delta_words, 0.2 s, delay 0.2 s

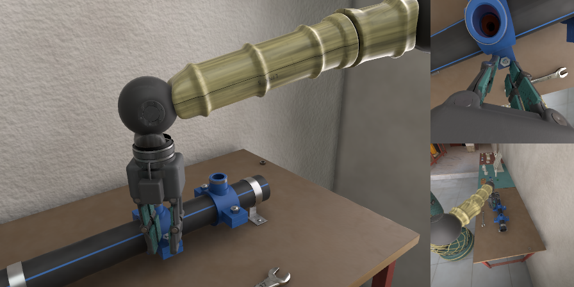R -102 356 471, 0 100 0, 100 0 -7, 24. Camera 453, -2 37 93, 100 4 0

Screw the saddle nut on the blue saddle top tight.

R right 14 away 5 ccw 47
